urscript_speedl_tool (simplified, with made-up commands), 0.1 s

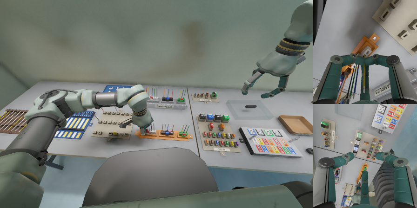R 389 284 330, 0 100 0, -28 0 -96, 58, tips 0 -37 146, 32 19 147, -32 18 147. L -66 515 287, 4 100 0, -89 3 45, 0, tips 0 6 131, 7 -4 131, -6 -3 131. Base. Camera 572, 0 74 67, 100 0 0

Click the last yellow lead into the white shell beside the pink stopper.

right: speedl(in_tool([0.000, 0.000, 0.000, 0.00, 0.00, 0.00]), a=5)
right: rq_move(151)
right: set_thumb([0.000, 0.000, 0.000])
right: set_index([0.000, 0.000, 0.000])
right: set_middle([0.000, 0.000, 0.000])
left: speedl(in_tool([0.000, 0.000, 0.000, 0.00, 0.00, 0.00]), a=5)
left: rq_move(255)
left: set_thumb([0.000, 0.036, 0.018])
left: set_index([0.044, -0.028, 0.028])
left: set_middle([-0.044, -0.028, 0.028])
set_base([0.000, 0.000, 0.00])
